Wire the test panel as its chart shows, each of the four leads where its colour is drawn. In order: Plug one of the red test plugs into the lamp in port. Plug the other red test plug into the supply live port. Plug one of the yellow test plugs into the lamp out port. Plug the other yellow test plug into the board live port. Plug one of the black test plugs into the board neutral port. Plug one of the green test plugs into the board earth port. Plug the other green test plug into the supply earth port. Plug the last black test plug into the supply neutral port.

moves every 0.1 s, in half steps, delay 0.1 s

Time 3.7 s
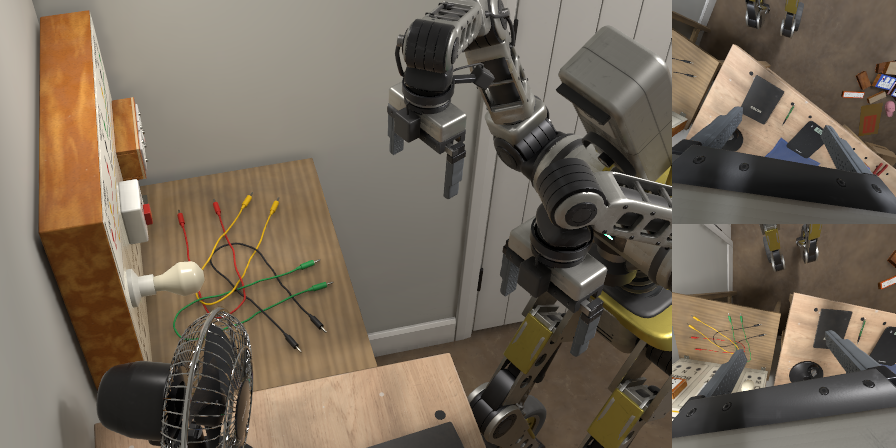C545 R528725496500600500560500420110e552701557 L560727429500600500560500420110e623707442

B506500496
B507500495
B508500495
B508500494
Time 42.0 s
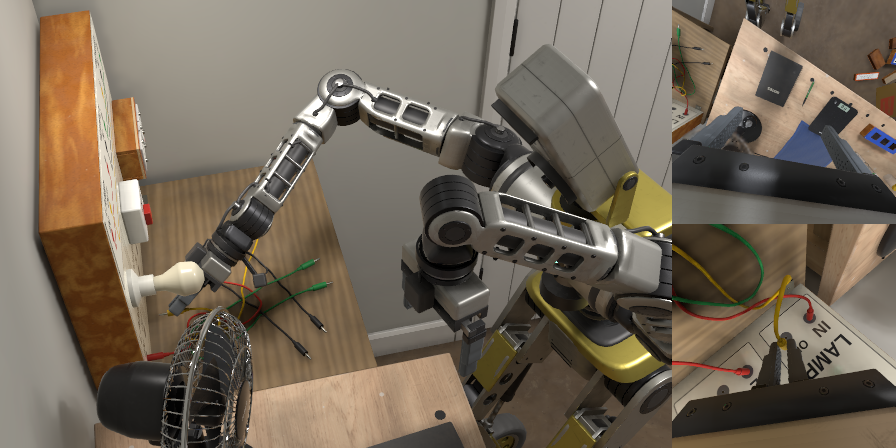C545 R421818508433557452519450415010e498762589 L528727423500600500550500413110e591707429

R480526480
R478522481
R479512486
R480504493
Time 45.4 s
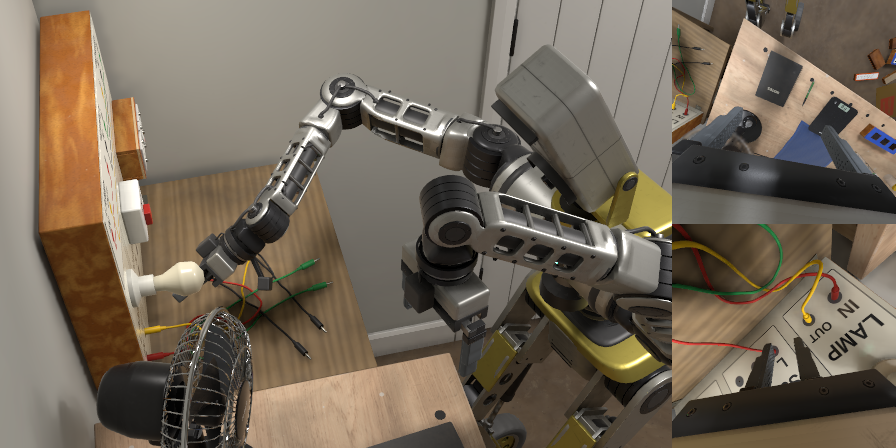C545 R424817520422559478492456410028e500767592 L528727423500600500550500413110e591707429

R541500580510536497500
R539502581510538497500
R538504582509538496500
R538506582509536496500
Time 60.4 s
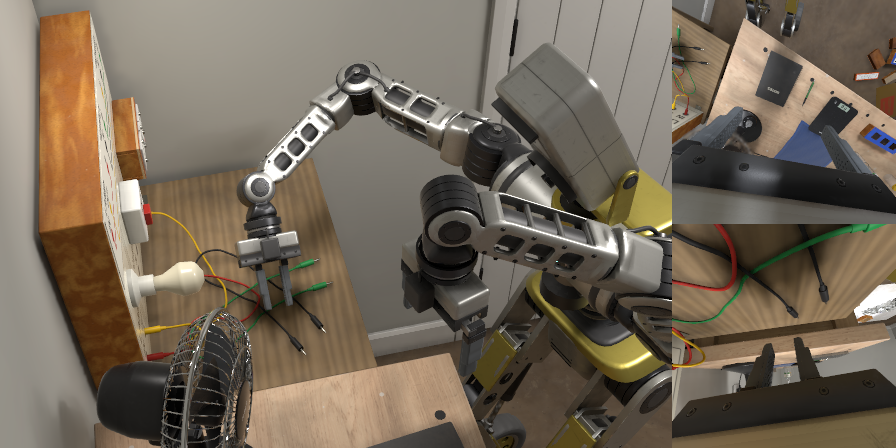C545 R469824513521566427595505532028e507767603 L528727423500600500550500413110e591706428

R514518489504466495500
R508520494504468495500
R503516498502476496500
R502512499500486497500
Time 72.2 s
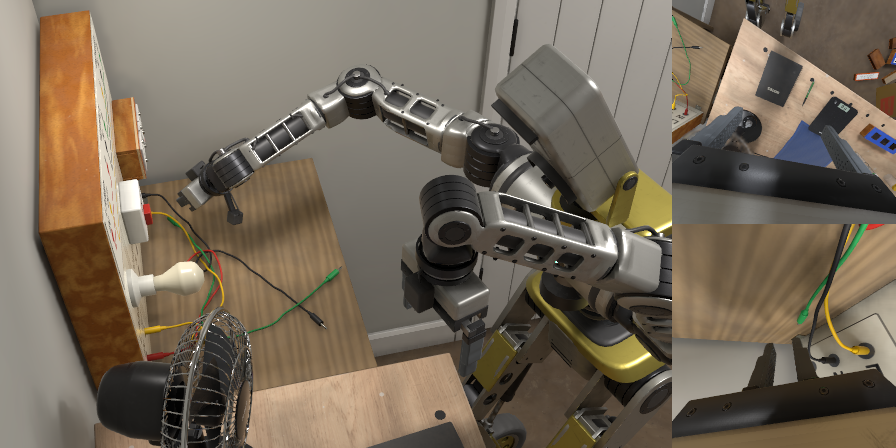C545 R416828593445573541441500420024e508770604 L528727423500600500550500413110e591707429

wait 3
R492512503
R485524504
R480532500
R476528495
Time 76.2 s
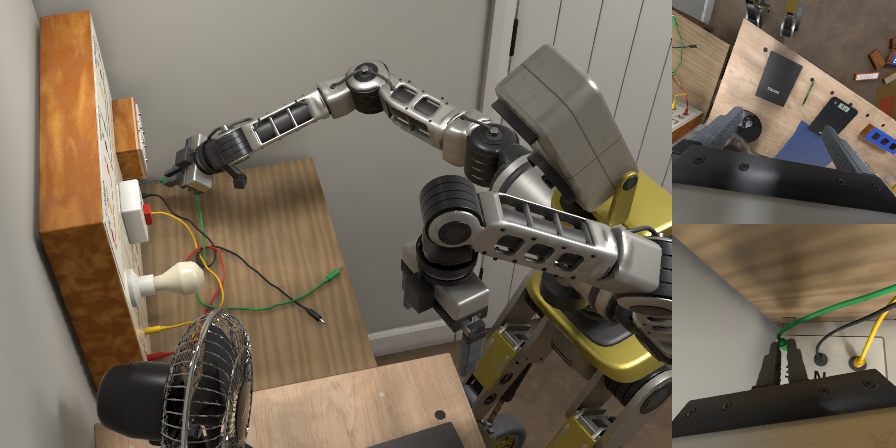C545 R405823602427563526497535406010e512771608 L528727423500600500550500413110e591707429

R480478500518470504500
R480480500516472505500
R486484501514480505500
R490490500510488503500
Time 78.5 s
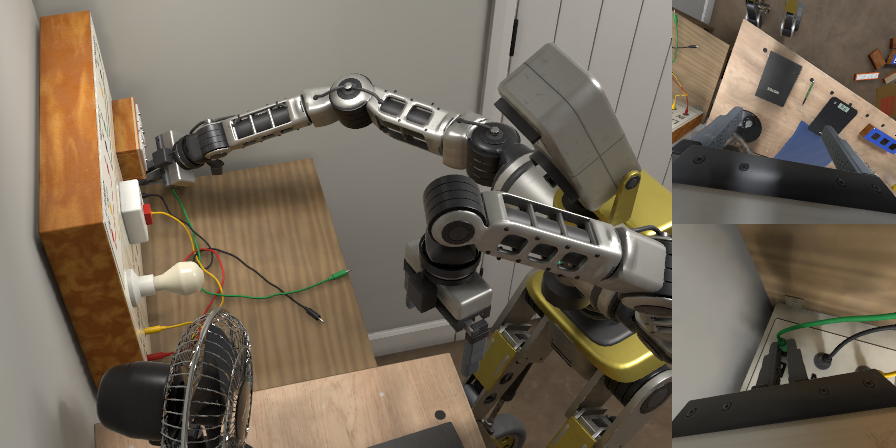C545 R391823603420558516520550416011e503772598 L528727423500600500550500413110e591706429

hold
R482498496
R494498499e501492504
R504498502
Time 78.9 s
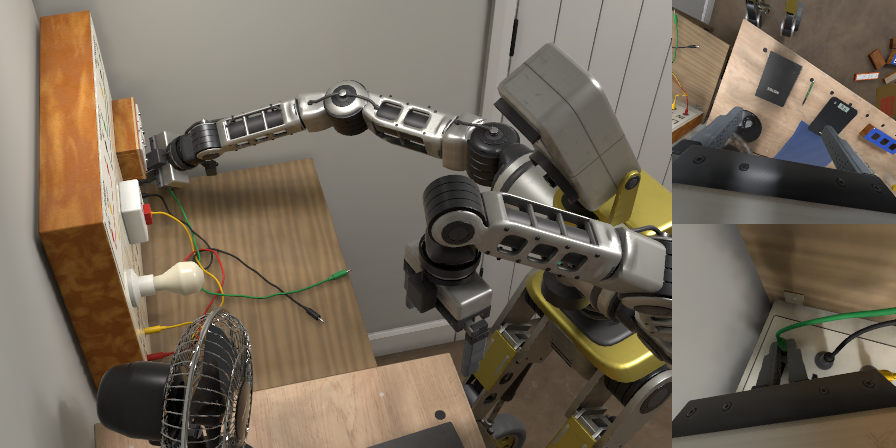C545 R388823602421559516520550416010e501773595 L528727423500600500550500413110e591706429

R506498501
hold
hold
hold
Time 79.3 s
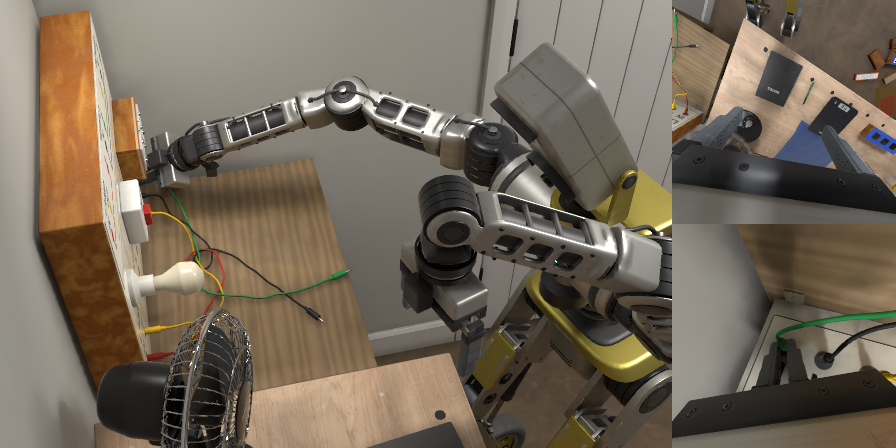C545 R388823602419557515519550416010e502771596 L527727423500600500550500413110e591706429

R504498502500500500518
hold
hold
hold
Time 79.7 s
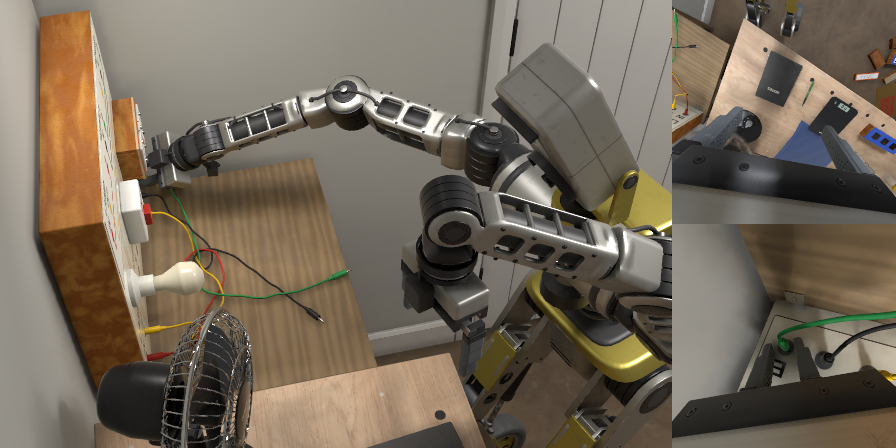C545 R389823603419557516519550416028e502771597 L528727423500600500550500413110e591706429

hold
hold
hold
R506496498
R515492496
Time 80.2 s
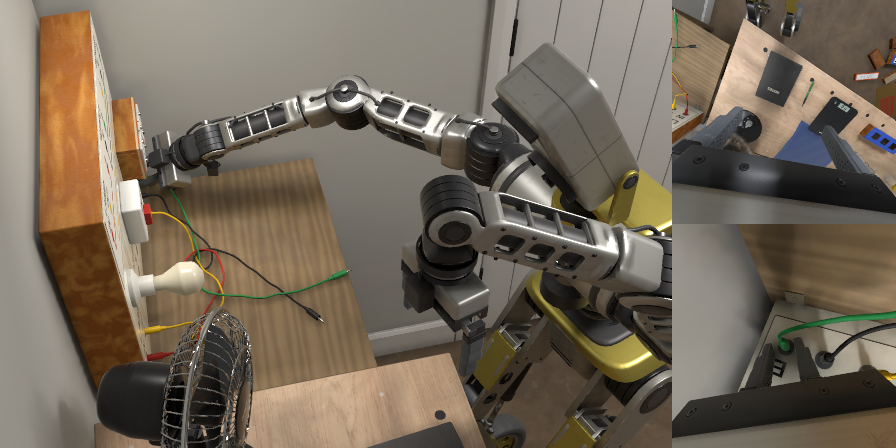C545 R389823603419557516519550416028e503771597 L528727423500600500550500413110e591706429

R526486495500494500500
R532484493497488500500
R536484490496480498500
R536488485496472498500
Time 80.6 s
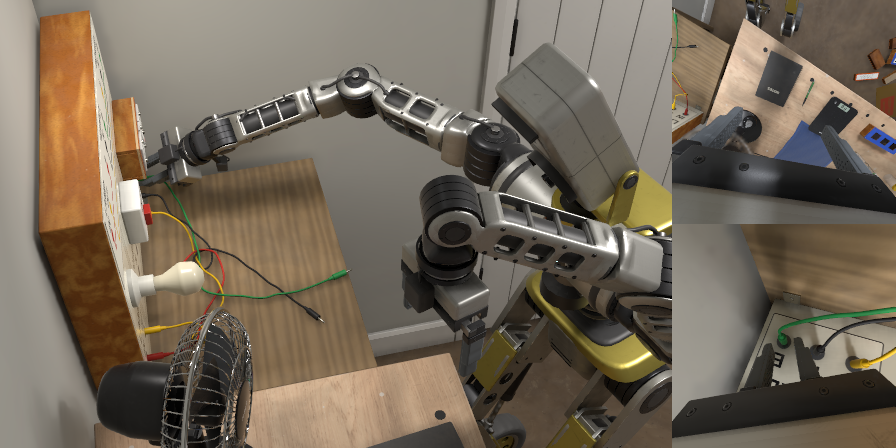C545 R395820601419557510524549416028e508770604 L528727423500600500550500413110e591706429

R538490481496466498500
R541492478496464498500
R546492475493462498500
R551494471495462496500
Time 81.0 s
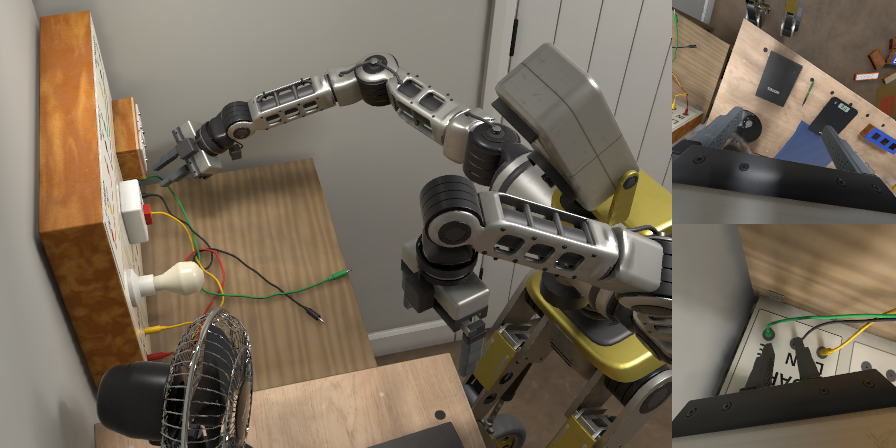C545 R404818597420559488545546423028e517769612 L528727423500600500550500413110e591706429

R554496469496462498500
R556498465496462498500
R558498463496462495500
R558498463496462495500e525508513
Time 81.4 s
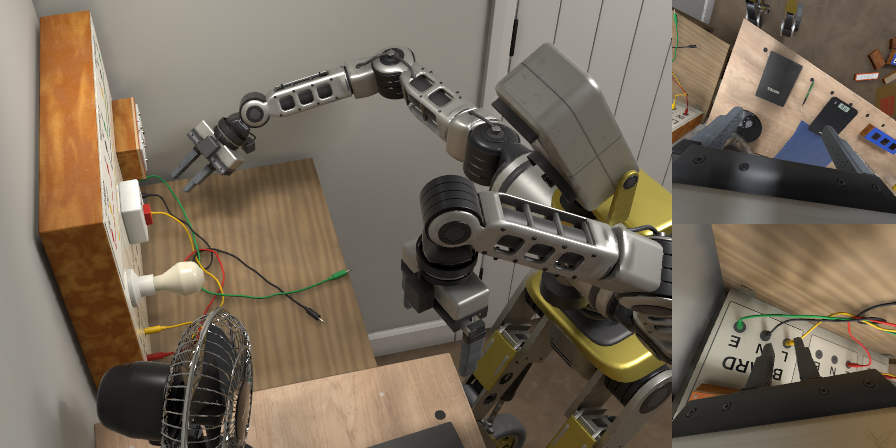C545 R416817590428560464566542438028e525770618 L528727423500600500550500413110e591706429

R559498462496462495500e521510511
R560500464496462495500e519508508
R559502465498462494500e515506506
R559502465498462494500
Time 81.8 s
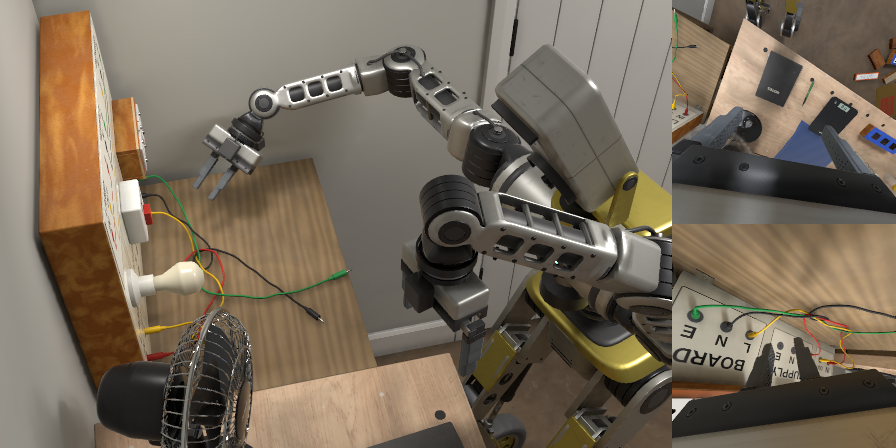C545 R429817582443561444582538458028e530771621 L528727423500600500550500413110e591707429

R558502463498462494500
R558502463498462494500
R557502466498462494500
R556504468499464496500
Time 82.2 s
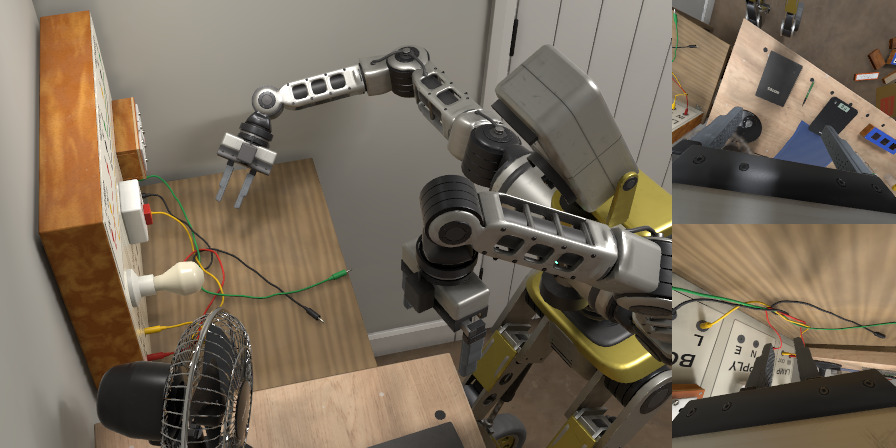C545 R442817574464562430592534483028e532772622 L528727423500600500550500413110e591707429

R553504467501464494500
R553504467500462493500
R551504468500462493500
R551504471501464494500
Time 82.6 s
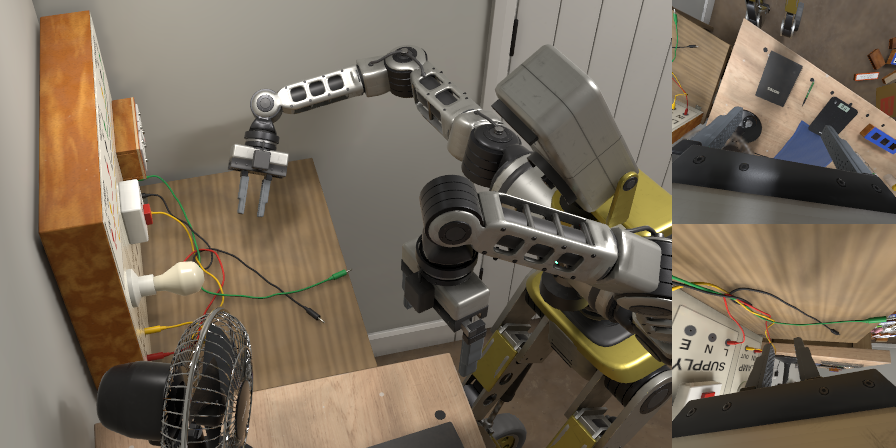C545 R453818567488563423595530509028e531772621 L528727423500600500550500413110e591707429

R548504471501464494500
R547504472501462494500
R545506473504462495500
R542506476504462495500
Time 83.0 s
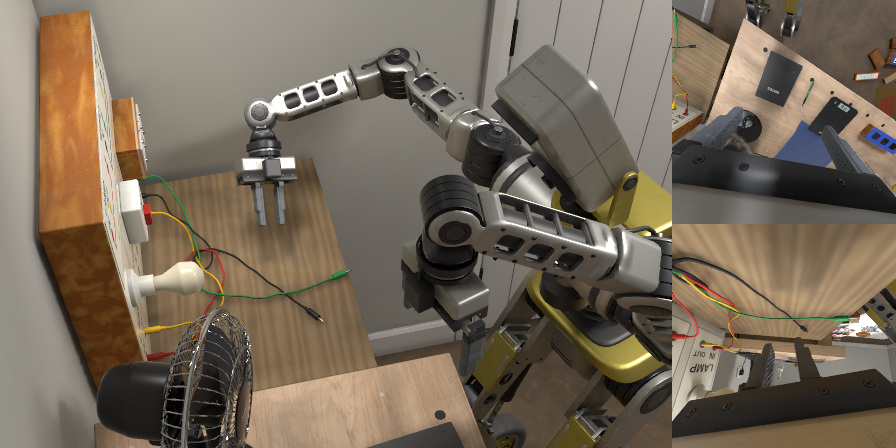C545 R464819561512563423590526535028e527771620 L528727423500600500550500413110e591707429

R540504477504464495500
R540504477504464495500
R540506477504462495500
R537506476502462496500
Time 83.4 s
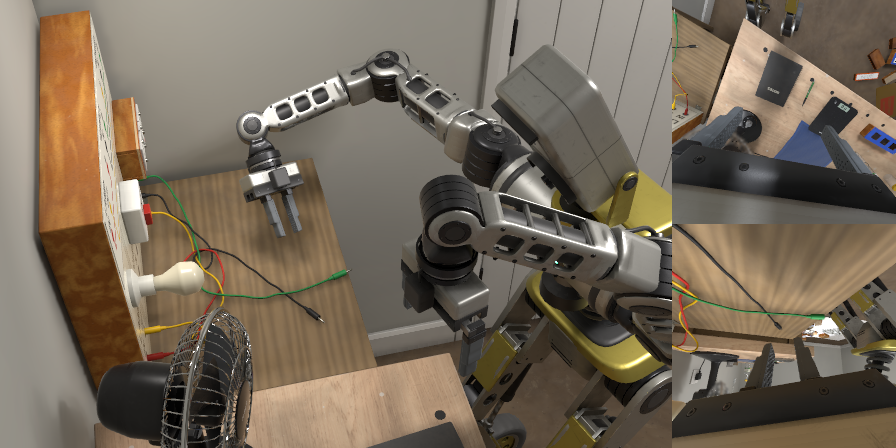C545 R473820556535564432577521560028e522770616 L528727423500600500550500413110e591707429

R533506480502464496500
R531504484505464496500e469492476
R527506487505464496500e467488470 Le503496498
R526506485505464496500
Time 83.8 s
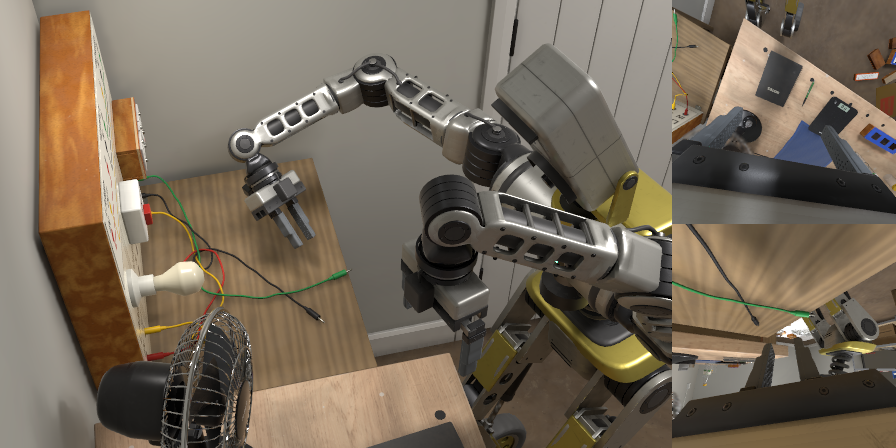C545 R480821552554565446558517579028e516769611 L528727423500600500550500413110e591706429

R525506486505464496500
R525506486506462498500
R523506487506462498500
R520506490506464498500
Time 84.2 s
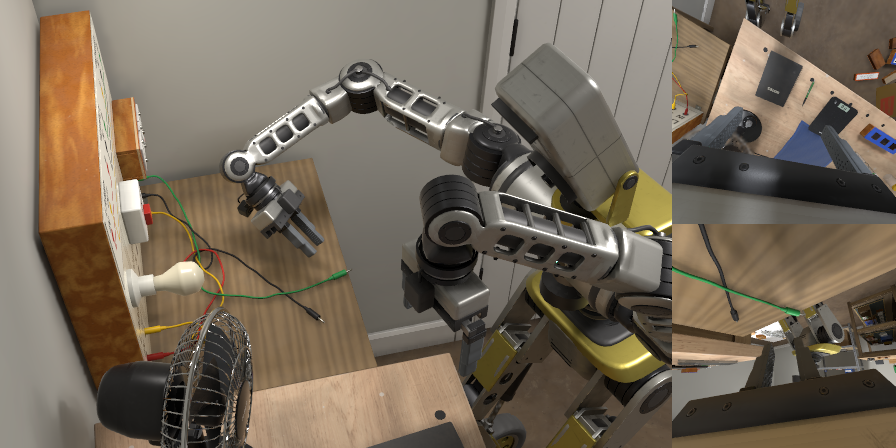C545 R486822549568565466534513593028e509768605 L528727423500600500550500413110e591706429

R515506493504464499500
R511504494504464499500
R509504496506464498500e474488459
R509506496507462500500e475490461
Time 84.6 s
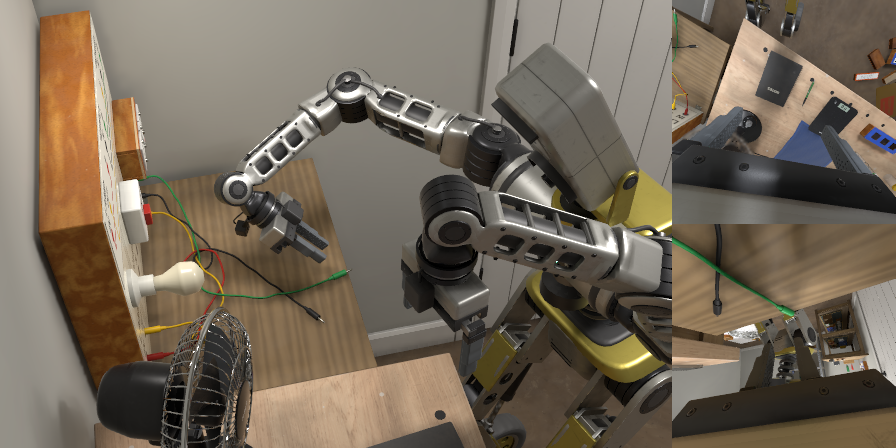C545 R489824547575565488507509599028e503767597 L528727423500600500550500413110e591706429

R509506496506462501500e480494465
R508508497506464501500 Le500500500
R506508498506464501500
R506510498504464502500
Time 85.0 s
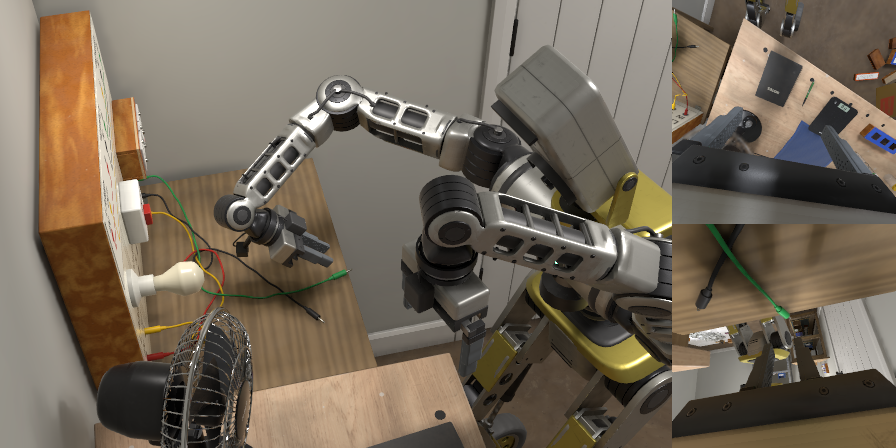C545 R491825547575565513479505598028e498765589 L527727423500600500550500413110e591707429

R504512499504464502500
R500512500504468502500
R500512500504476502500
R500508500503484500500
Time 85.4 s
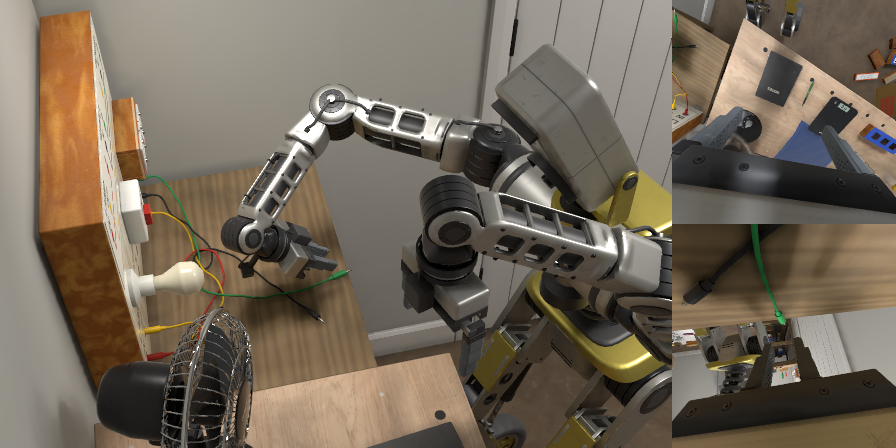C545 R491828546568565533455501589028e495765582 L528727423500600500550500413110e591707429

R498504501501492502500
hold
hold
hold
hold
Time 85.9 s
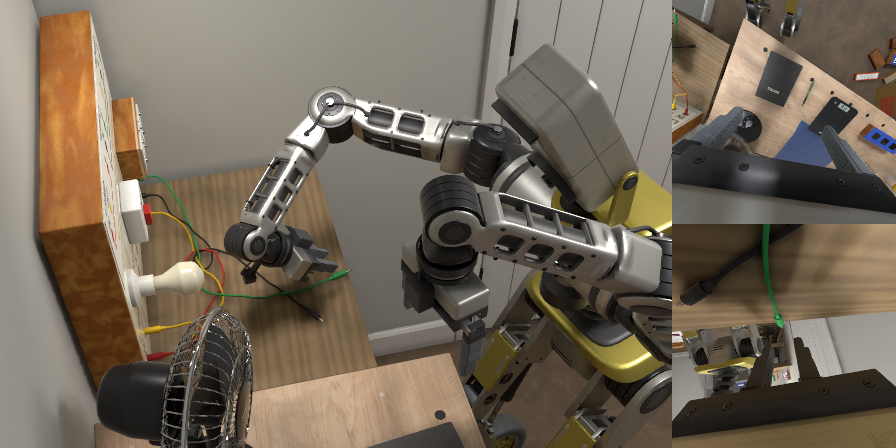C545 R491828547566566537451500587028e494766581 L528727423500600500550500413110e591707429

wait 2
R507512502
R514524505
R519534508
R519540508
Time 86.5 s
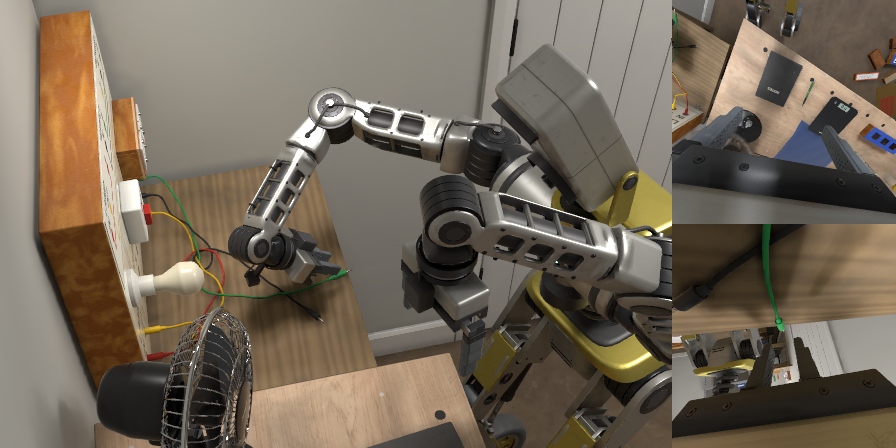C545 R493832547565566537451500587028e494767581 L528727423500600500550500413110e591707429

R516536508
R509528506
R505518504
R504512502
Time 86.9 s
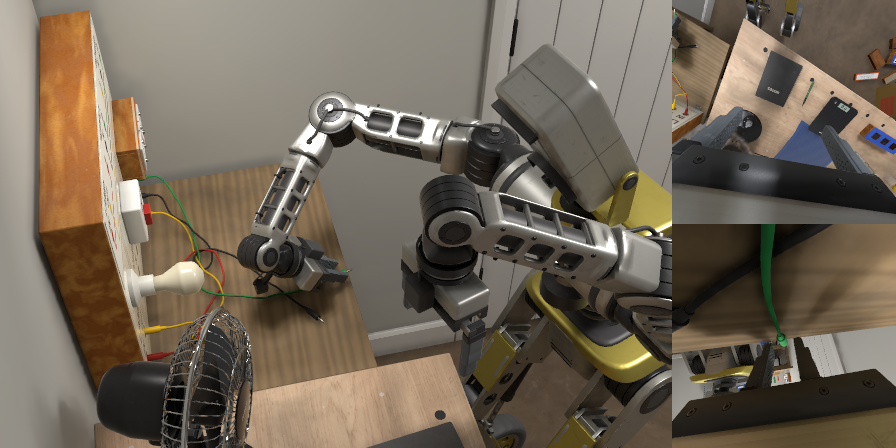C545 R496839549566566537451500587028e495770582 L528727423500600500550500413110e591707429

hold
R500502500
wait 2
R500500500500500500472
hold
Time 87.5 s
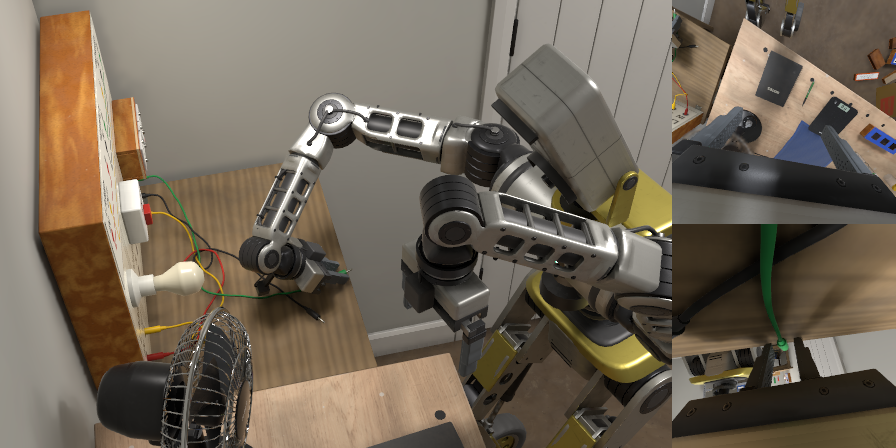C545 R496840549566566537451500587028e495770582 L528727423500600500550500413110e591707429

hold
hold
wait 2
R500492500500502500500
R500484500500504500500
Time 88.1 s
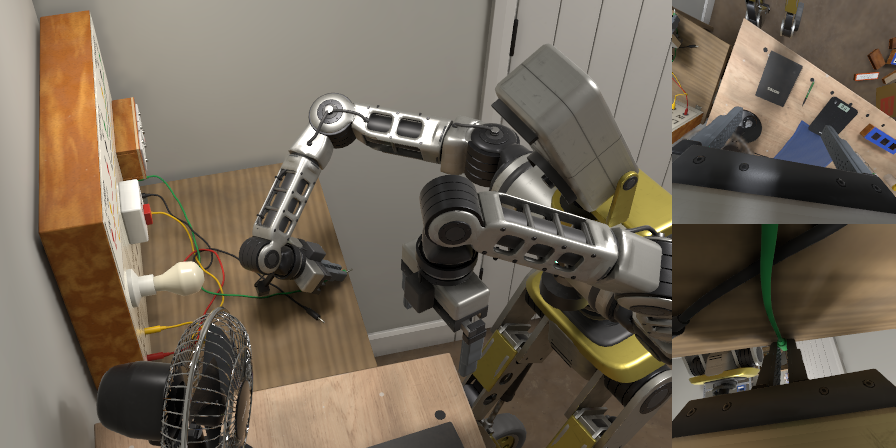C545 R496840549566566537451500587010e495770582 L528727423500600500550500413110e591707429

R497476500500510500500
R494472499500518500500
R492474499500526500500
R492478499502534499500
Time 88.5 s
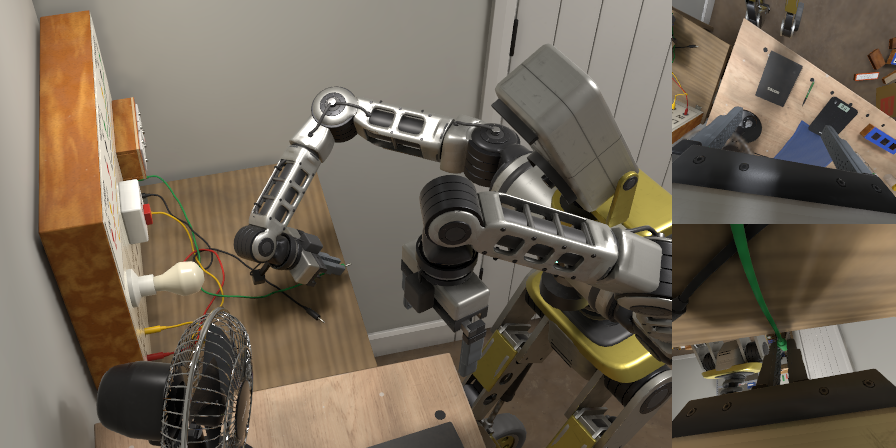C545 R496835549569566530460500592010e496769585 L528727423500600500550500413110e591707429

R492480499502538499500e513492523
R489480498500538500500e514490525
R483480501500538500500e514494525
R480482500499538498500e513500523
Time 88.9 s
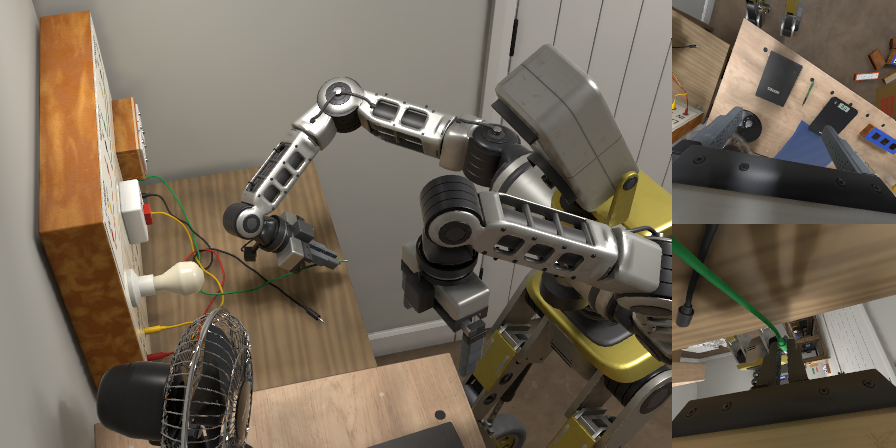C545 R493830549575566510487500599010e499767590 L528727423500600500550500413110e591707429

R476482501500538500500e515496523
R474482502500536500500
R471482502500536500500
R470484500500538500500
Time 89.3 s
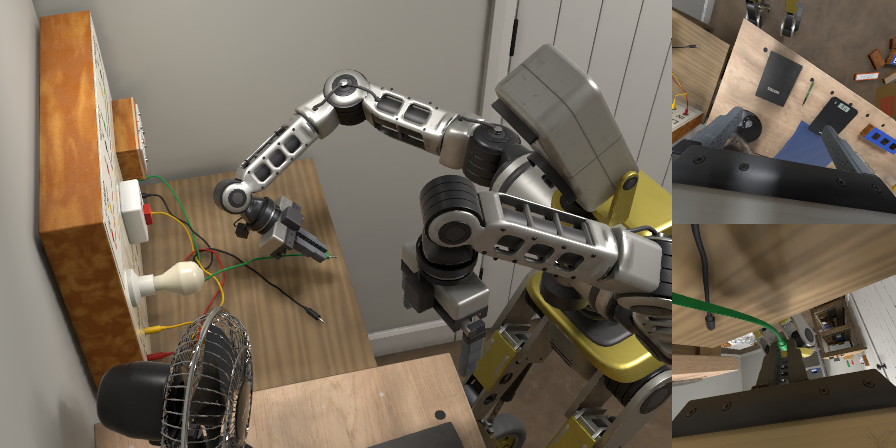C545 R488826549575565488515500599010e501767595 L528727423500600500550500413110e591706429

R467484500500538500500
R464484502500538500500
R461486502500538500500
R460486503500538500500
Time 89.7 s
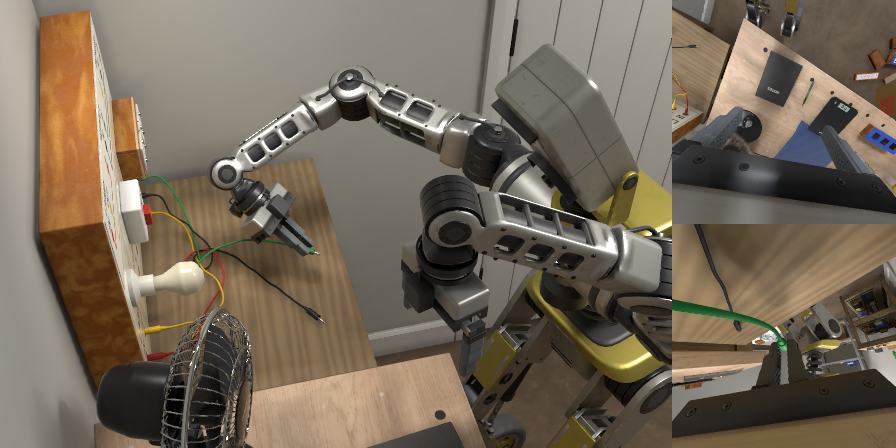C545 R480823549568565467543500590010e504767599 L528727423500600500550500413110e591707429

R460486503500538500500
R457488503500538500500
R455488504500536500500
R454488502500536500500
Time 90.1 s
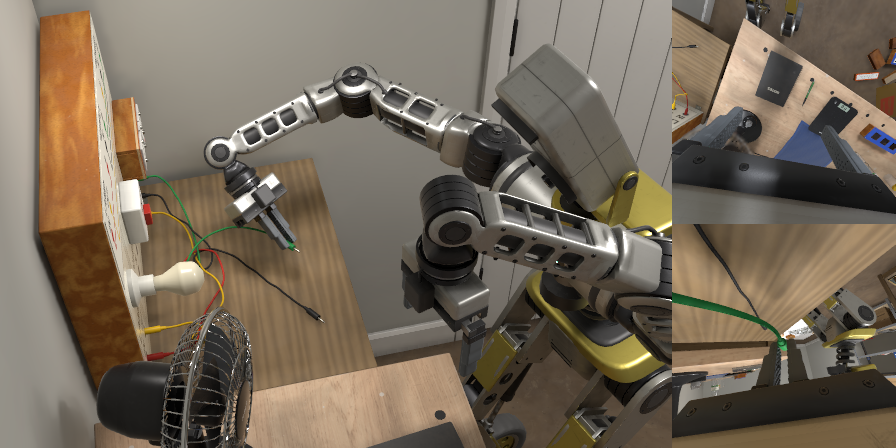C545 R471820550556565449567500574010e506768601 L528727423500600500550500413110e591707429

R454488502500538500500e508494507
R452490504500538500500e508492507
R452490504501538502500
R452492504501538502500
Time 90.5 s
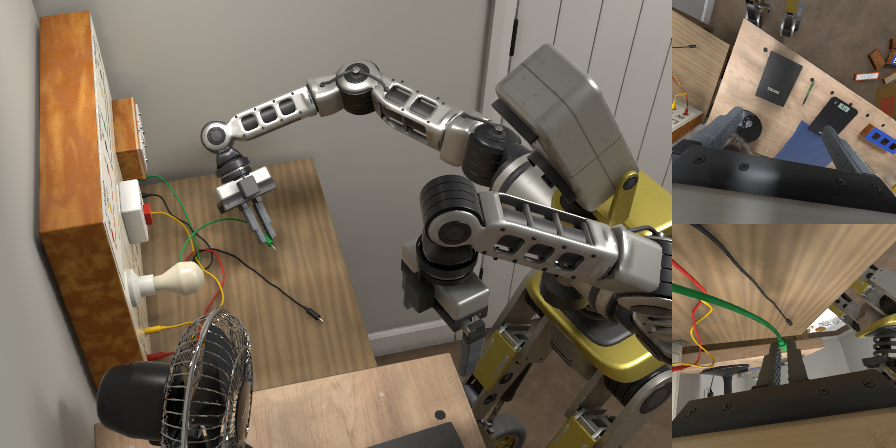C545 R461817551540565436585499552010e507767603 L528727423500600500550500413110e591706429

R452492504500538500500
R451492505500538500500
R451492505498538501500
R452494504498538501500
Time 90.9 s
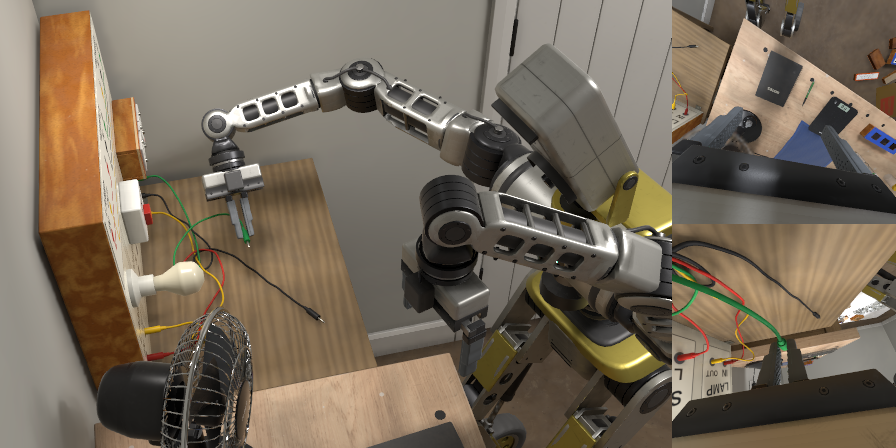C545 R450815552520566427597500526010e509767605 L528727423500600500550500413110e591706429

R454496505500538500500
R454496505500538500500
R455496504500538500500
R455496504500538500500
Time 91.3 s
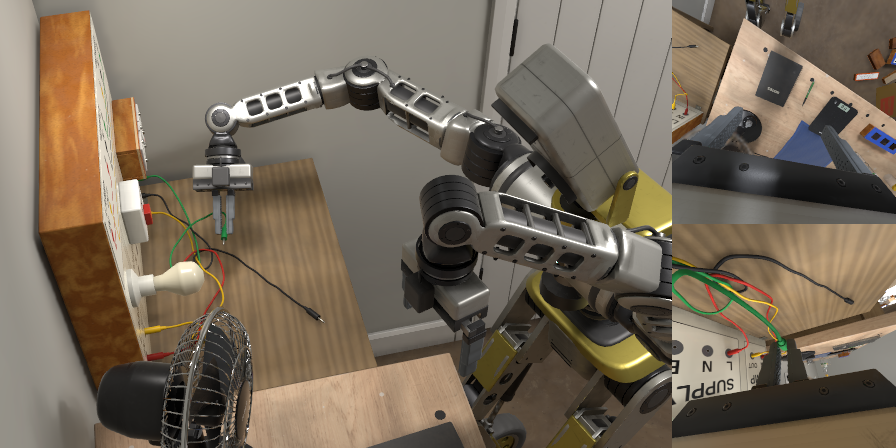C545 R440814553498565424600500497010e511767607 L528727423500600500550500413110e591706429

R456496506501538502500
R458498504501538502500
R460500503500538500500
R462500504500536500500
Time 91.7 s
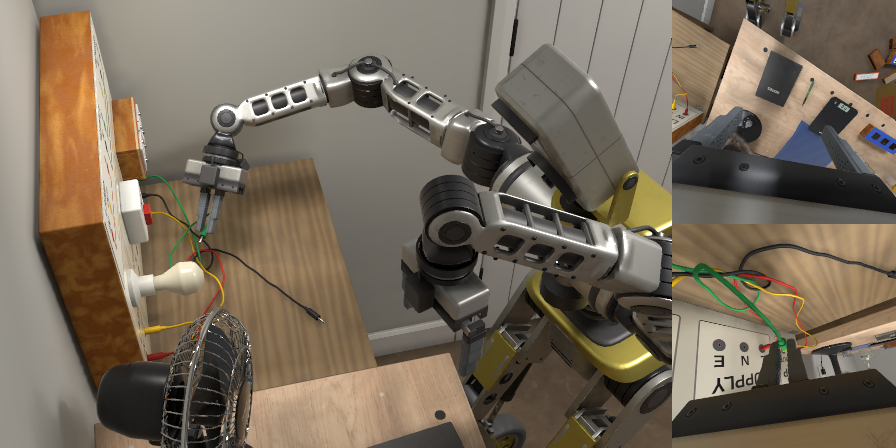C545 R430814553476566428595500469010e513767609 L528727423500600500550500413110e591706429

R465500504500536500500
R466502505500538500500
R468504504500538500500e505492504 Le498500501
R470504503500538500500e503490500
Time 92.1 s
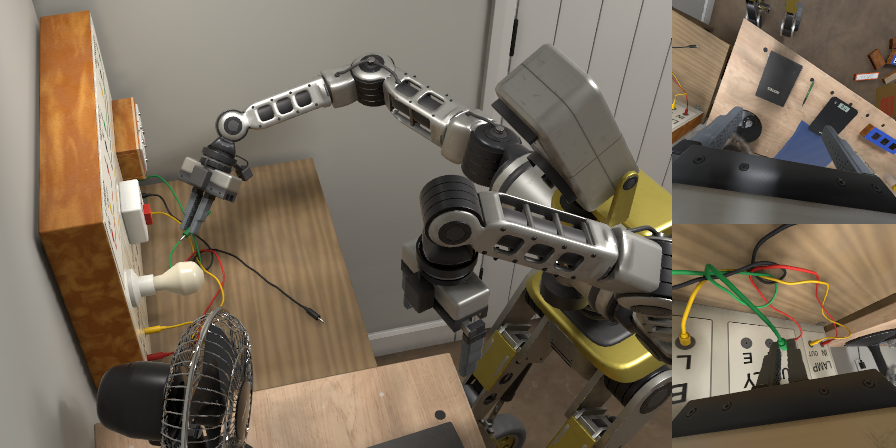C545 R423814554457566438582500443010e514768610 L528727423500600500550500413110e591706429

R474504502500538500500
R480508503500538500500
R481508502500538500500
R481508502500538500500
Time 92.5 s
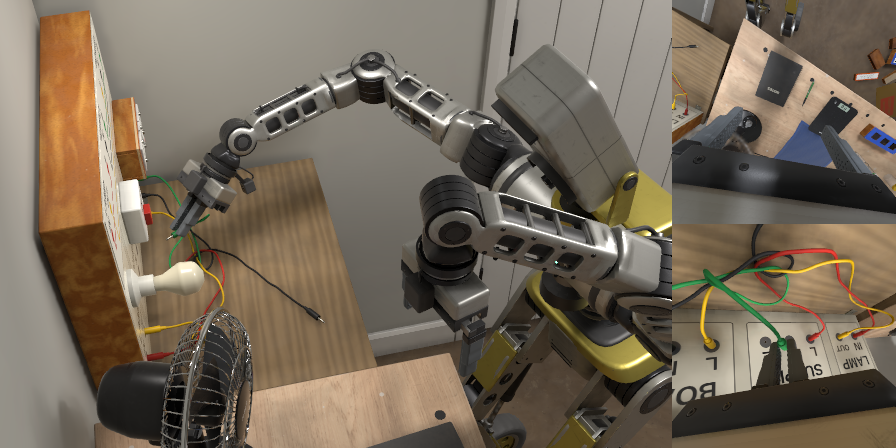C545 R417816555441566452563500422010e514766610 L528727423500600500550500413110e591707429

R483506501500538500500e490500493
R484504502499540498500e486502488
R484504502499538498500e483500485
R482500499500534500500e484494482
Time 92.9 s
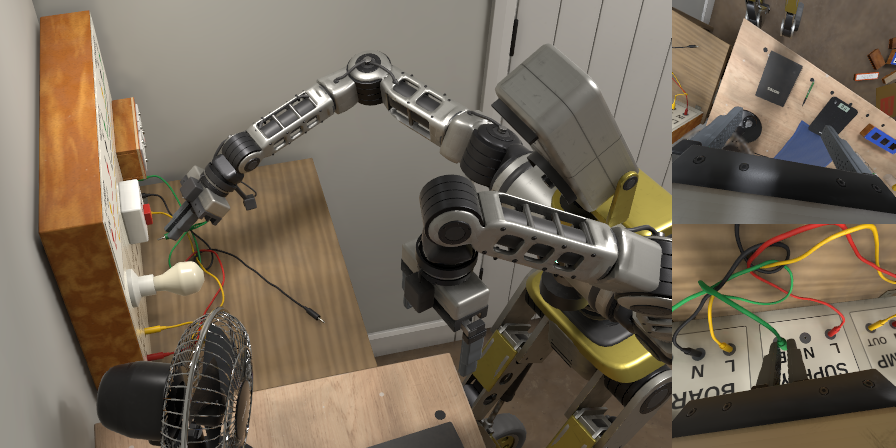C545 R414817555431566471539500408010e512765608 L528727423500600500550500413110e591706429

R486500501500528500500
R490498500500518503500
R496500501500508500500
hold
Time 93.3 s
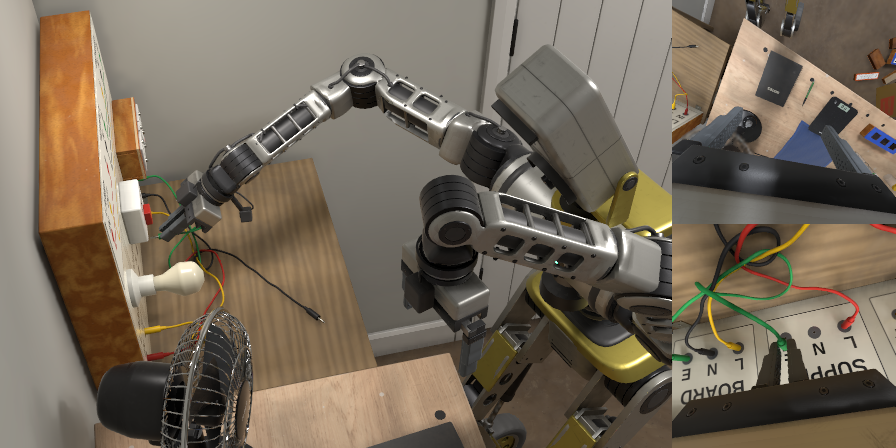C545 R411817555426565483523500403010e509765605 L528727423500600500550500413110e591707429

hold
hold
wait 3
R492514499
R482526496
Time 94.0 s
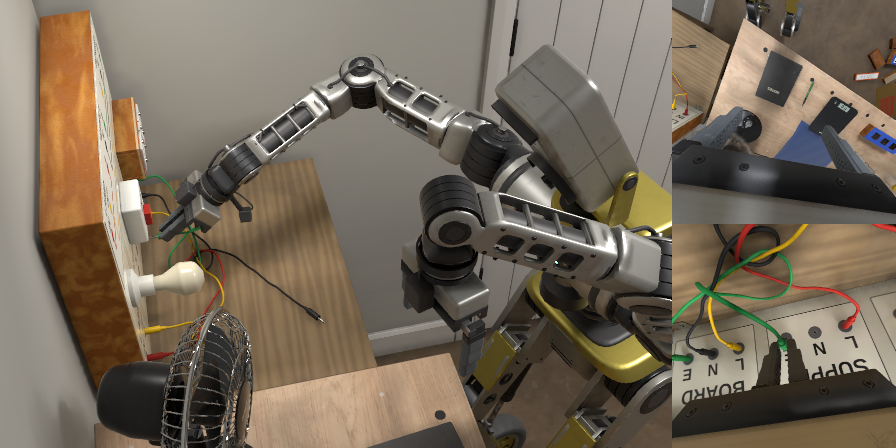C545 R411817555427566483522500403010e509765605 L528727423500600500550500413110e591707429

R476530495
R476524495
R478514494
R481504495
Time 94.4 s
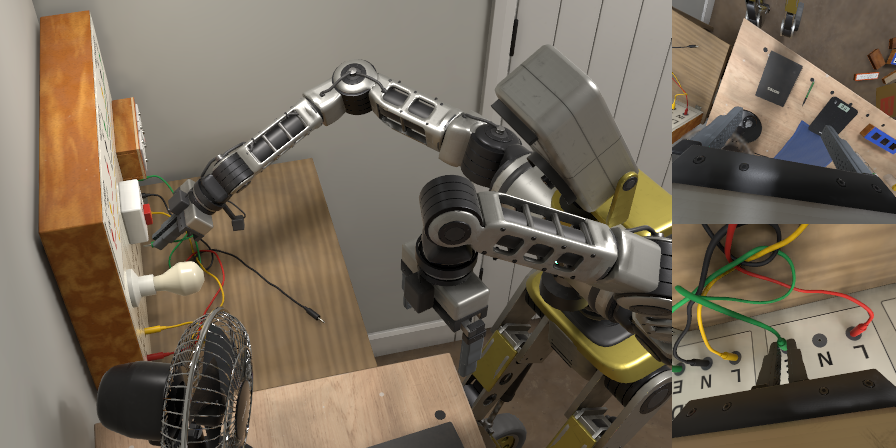C545 R406822554427566483522500403010e505765600 L528727423500600500550500413110e591707429

R479500496
R479500496
R476500495
R474500495
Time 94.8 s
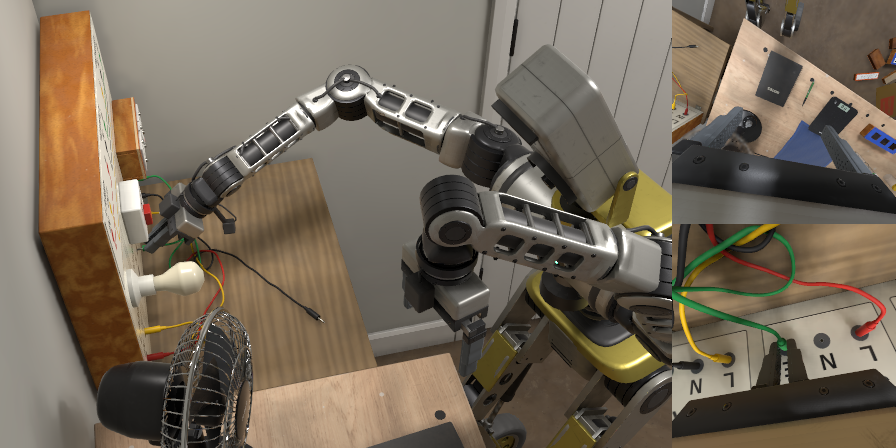C545 R402823553427566483522500403010e502765596 L528727423500600500550500413110e591707429

R472500496
R468500494
hold
R480498497
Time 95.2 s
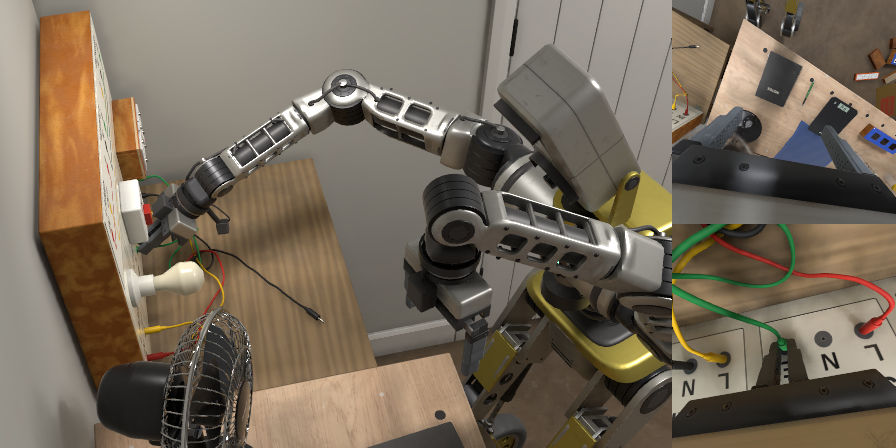C545 R400823552428568483522500403011e500765593 L528727424500600500550500413110e591707429

R490498500
R498498501
R501498502
hold
